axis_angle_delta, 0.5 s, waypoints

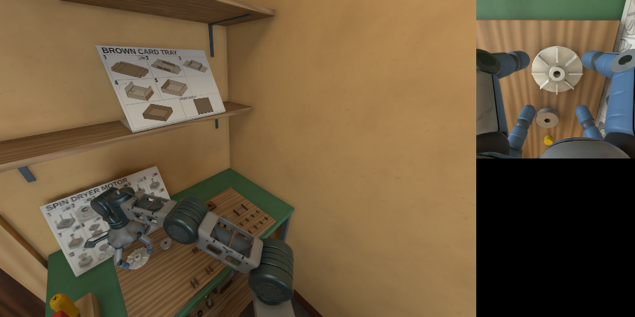R 551 358 78, 0 -1 -100, 91 -42 0, 95, tips 0 -57 158, 58 0 158, 0 57 157, -57 0 158. Base. Camera 24 129 729, 80 -33 -50, -38 -93 0

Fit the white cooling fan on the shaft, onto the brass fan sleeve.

position: 0.1 0.3 -4.1; rotation: 0.52 -0.07 -0.85 1.0; gripper: 9.6; thumb: 0.0 0.0 0.0; index: 0.0 0.0 -0.1; middle: 0.0 0.0 0.0; ring: 0.0 0.0 0.0
base: 0.0 0.0 0.0
